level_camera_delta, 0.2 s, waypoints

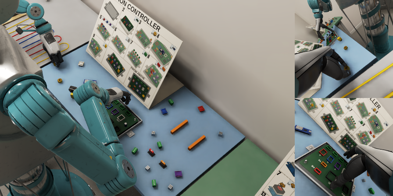R -111 1068 805, 1 100 2, 71 -2 71, 96, tips 15 -9 124, 22 103 125, 4 103 125. L -372 1100 1070, 2 100 -2, -66 3 76, 6, tips 15 -31 124, 15 -61 125, 6 -44 74. Base. Camera 1917, 1 78 63, 100 -1 0

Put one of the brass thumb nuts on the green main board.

R517492480500470500499t500500500i500500500m500500500 L501499500500500500494t501490497i502511497m500500498
